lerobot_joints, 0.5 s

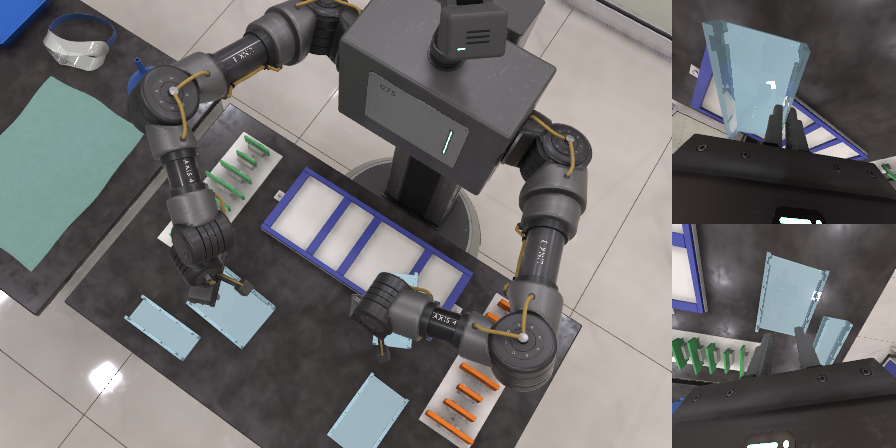R joints 112 15 -121 85 -67 24 -135, 586 -166 143, -1 0 -100, 91 40 -1, 30. L joints 102 21 -109 111 -67 21 27, 420 128 91, -27 -8 -96, 45 -89 -5, 6. Torso joints 740. Base. Camera 712 204 1454, -27 -18 -95, -57 82 1
{"right_j1.pos": 111.6, "right_j2.pos": 14.9, "right_j3.pos": -120.7, "right_j4.pos": 84.7, "right_j5.pos": -67.0, "right_j6.pos": 23.5, "right_j7.pos": -135.0, "right_grip.pos": 27, "left_j1.pos": 102.0, "left_j2.pos": 21.3, "left_j3.pos": -109.5, "left_j4.pos": 111.4, "left_j5.pos": -67.4, "left_j6.pos": 20.6, "left_j7.pos": 27.5, "left_grip.pos": 6, "t1.pos": 740.2, "forward.pos": 0.0, "left.pos": 0.0, "turn_left.pos": 0.0}

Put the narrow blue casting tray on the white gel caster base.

{"right_j1.pos": 102.4, "right_j2.pos": 11.2, "right_j3.pos": -127.9, "right_j4.pos": 57.5, "right_j5.pos": -65.7, "right_j6.pos": 29.0, "right_j7.pos": -136.6, "right_grip.pos": 27, "left_j1.pos": 102.3, "left_j2.pos": 21.3, "left_j3.pos": -109.2, "left_j4.pos": 129.4, "left_j5.pos": -69.1, "left_j6.pos": 17.2, "left_j7.pos": 22.6, "left_grip.pos": 0, "t1.pos": 740.3, "forward.pos": 0.0, "left.pos": 0.0, "turn_left.pos": 0.0}
